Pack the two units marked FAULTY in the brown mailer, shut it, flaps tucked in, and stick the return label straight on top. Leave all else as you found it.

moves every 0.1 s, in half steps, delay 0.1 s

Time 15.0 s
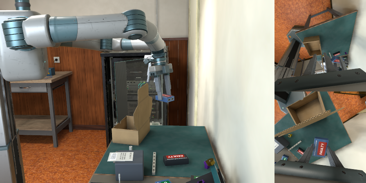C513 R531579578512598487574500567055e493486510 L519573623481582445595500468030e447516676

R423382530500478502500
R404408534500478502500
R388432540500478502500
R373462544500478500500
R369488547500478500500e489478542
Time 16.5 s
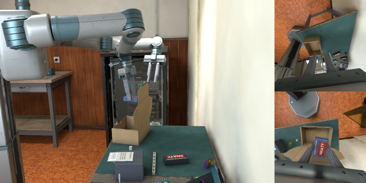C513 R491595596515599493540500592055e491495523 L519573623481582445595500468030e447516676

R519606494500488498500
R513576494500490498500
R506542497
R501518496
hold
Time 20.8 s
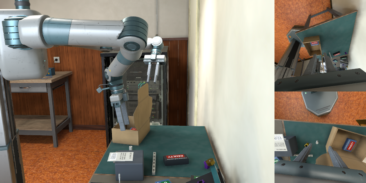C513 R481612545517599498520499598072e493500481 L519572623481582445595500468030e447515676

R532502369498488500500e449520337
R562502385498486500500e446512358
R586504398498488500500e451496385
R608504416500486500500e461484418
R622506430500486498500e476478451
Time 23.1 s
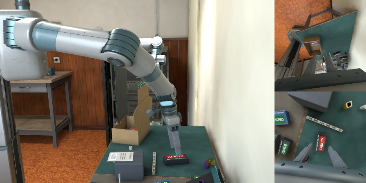C513 R538627509517599502488500599072e484510453 L519573623481582445595500468030e447515676

hold
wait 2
R496504502
R496514502
R496530502
R498544500
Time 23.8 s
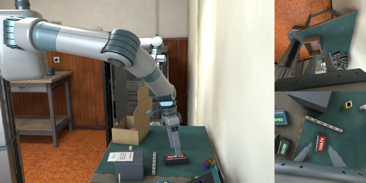C513 R538629510517599502488500599072e484512453 L519573623481582445595500468030e447515676

R496550501500500498500
R498548502
R496536502
R498524500
hold
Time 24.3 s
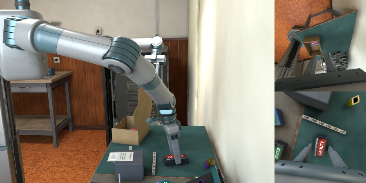C513 R538637510517598502488500599072e484517456 L519573623481582445595500468030e447515676

hold
hold
R498498500500500500462
hold
hold
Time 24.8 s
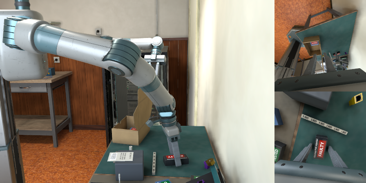C513 R538639510517598502488500599045e484518457 L519573623481582445595500468030e447515676

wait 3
R496486501
R494472501
R485450506500502500500
R467432512500504500500
R438422522500506500500
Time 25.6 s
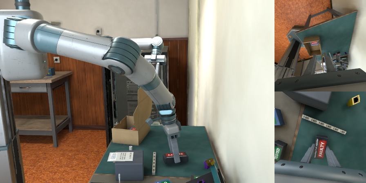C513 R537635510517598502489500599045e484515454 L519573623481582445595500468030e447515676

R410422534500508500500
R386430539498510500500e498458482
R370440543498510502500e498470488
R364448541500510502500e499480494
R358456540500510502500e500494500
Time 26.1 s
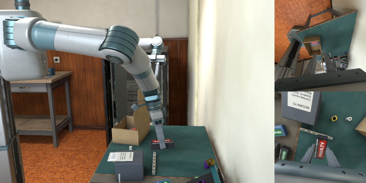C513 R518621517518598501495500600045e483507449 L519573623481582445595500468030e447516676

R356464541500510500500e503504506
R354470539500510500500e506514519
R354478543500510500500e514518532
R357482548500512502500
R369486561500512502500
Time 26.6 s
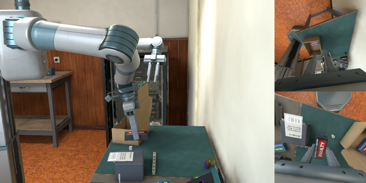C513 R492615525518598500501500600045e483508451 L519572623481582445595500468030e447516676

R387486577500514502500
R418486599500514500500
R449486619500516500500
R483486633500518500500
R508486640500518502500e522508640
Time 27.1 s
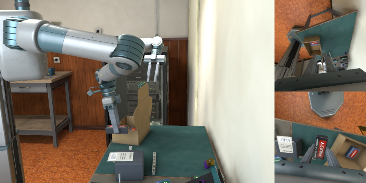C513 R472612544518598497512500599045e491517476 L519573623481582445595500468030e447516676

R532486639502520500500
R547488633502522500500
R559498613502522500500
R562508591502520500500
R554514562502516500500
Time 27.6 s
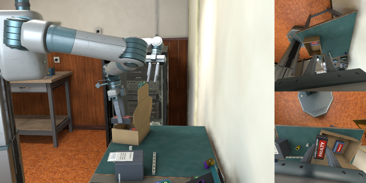C513 R480611570516599494526501596045e493517499 L519573623481582445595500468030e447516676

R539516537
R522512517502506498500
hold
hold
R500498498
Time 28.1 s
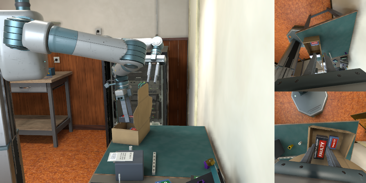C513 R486614577516598494532500595045e492519503 L519573623481582445595500468030e447516676

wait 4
R499498496
hold
hold
R498508496
R498522498
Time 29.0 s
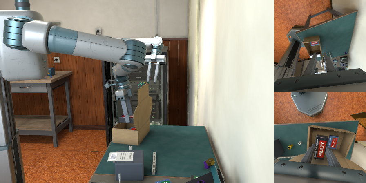C513 R487614577517598494532500595045e492519502 L519573623481582445595500468030e447516676

R498546498
R500568498
R500586498
R499594496
R498586496
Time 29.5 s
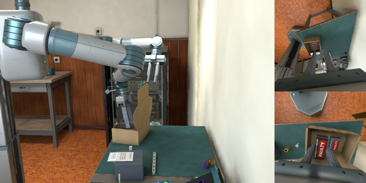C513 R487626577516598494533501595045e490528504 L519573623481582445595500468030e447516676

R498570498
R498548498
R498528498
R498514498
R498504498500500500513
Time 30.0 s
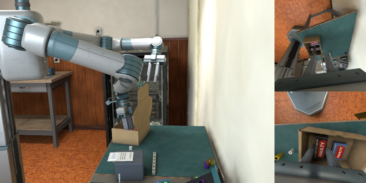C513 R487638577516598494532500595045e487535505 L519573623481582445595500468030e447516676

R498500498
hold
hold
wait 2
R498484498 L498512500
R498466498 L501530504e508508485
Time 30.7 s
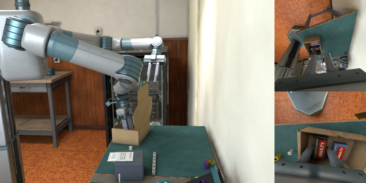C513 R487638577516598494532500595058e487535505 L519573623481582445595500468030e447516676

R500434498 L503560508
R500408498 L505584509502500500500
R498392496500494500500 L503592508
R497390494500488500500 L503582506
R495400489500476500500 L500556502
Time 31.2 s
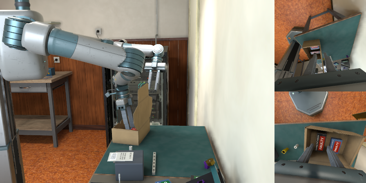C513 R487621577517598495530500595058e491524503 L520588625481582446595501468030e448522672

R494416483500468500472 L498532500
R491428477498460502500
R491436475498454502500e512438464
R490440471498452502500 L498498496
R490444469498450502500
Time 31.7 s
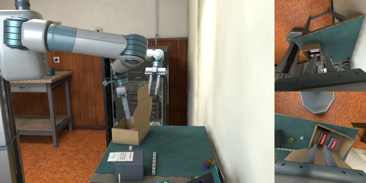C513 R486606573517599499503500600030e494511496 L520592626481582446595500468030e448524671

R489444465500452502500
R491444465500452502500
R493444463500452500500
R493446463498452500500
R495448460498450500500
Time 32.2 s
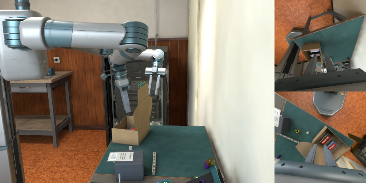C513 R484595566516599505470500595030e494501486 L520592625481582446595500468030e448524671

R497452460498450502500
R501456462498450502500
R507458461500452502500
R513464460500452502500
R517468462500452502500e485466445
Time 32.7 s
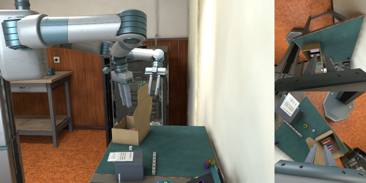C513 R485587559513599509442501581030e492494476 L520592625481582446595500468030e448524671

R521476463498452500500
R526482464498452500500
R528492466498452500500
R528500470500450500500
R525508473500452502500
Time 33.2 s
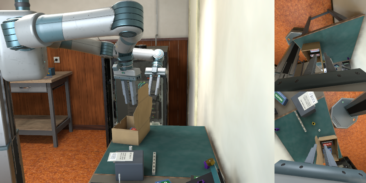C513 R490584551508599512416500555030e489488464 L520592625481582446595500468030e448525671

R520514479500456500500
R514514484500466500500
R509512491500474500500
hold
hold
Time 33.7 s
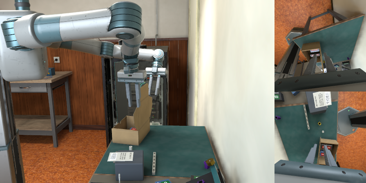C513 R494586548504599514406500533030e487490460 L520592625481582446595500468030e448525671

R498500498
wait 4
R496498501 L496498501
L494498501
hold
hold
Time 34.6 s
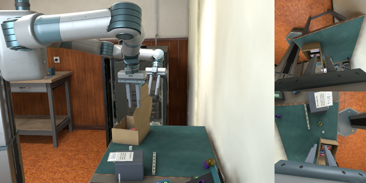C513 R494587548504599513406500533030e488490460 L520592625481582446595500468030e448525671

hold
hold
R498510502 L495506495500502500500
R499522504500498500500 L492516487
R499542506e508522519 L489534475
R501554508 L486550466
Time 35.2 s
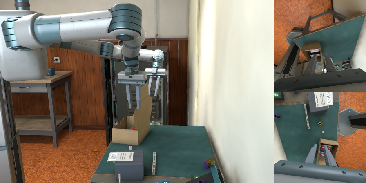C513 R494589549504599513405500532030e488491460 L519594625481582446594500467030e448525671

R501556508 L485556460
R499548506 L485556462
R499532504 L488542469
R498518502500500498500 L489526479
L493512489
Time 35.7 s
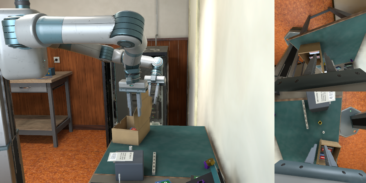C513 R494599550504599513405500532030e489497464 L517605617481582446594501467030e447531667

hold
L496500499
R498498500500500500470 L496498499500500498470
hold
hold
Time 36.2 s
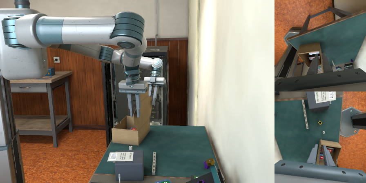C513 R494599550505599513405500532002e489497464 L517606617481582446594500467002e447532668

hold
hold
hold
R496498501500506500500 L496498501500494500500
R494498501500512500500 L492498501500488500500
R490498503500524500500 L486498502500476500500
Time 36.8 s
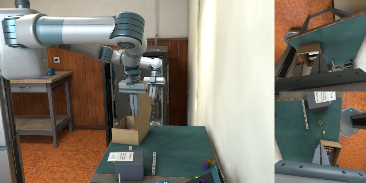C513 R494599550505599513406500534002e489497464 L517606617483582446595500470002e445532669

R487498506500536500500 L482498502500464500500
R483498508500544500500 L476498501498456500500
R483498508500550500500 L474498501498452500500
R483498510500552500500 L474498499498450502500
R483498510500552502500 L473498497498450502500e441502558
